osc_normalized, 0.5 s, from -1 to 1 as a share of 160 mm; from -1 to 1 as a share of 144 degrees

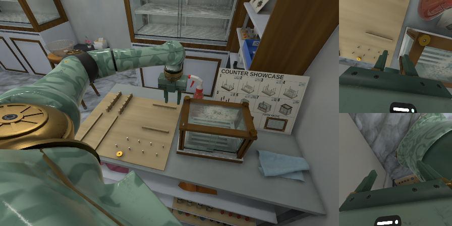R -9 -254 641, 1 0 -100, -32 95 -1, 110. L 466 402 1082, 0 0 -100, 54 -84 0, 42. Base. Camera 86 57 1517, 51 49 -71, 69 -72 0

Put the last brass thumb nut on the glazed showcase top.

[0.000, 0.000, 0.000, 0.000, 0.000, 0.000, -1.00, -0.646, 0.172, -0.285, 0.001, 0.002, 0.225, 0.23, 0.000, 0.000, 0.000]
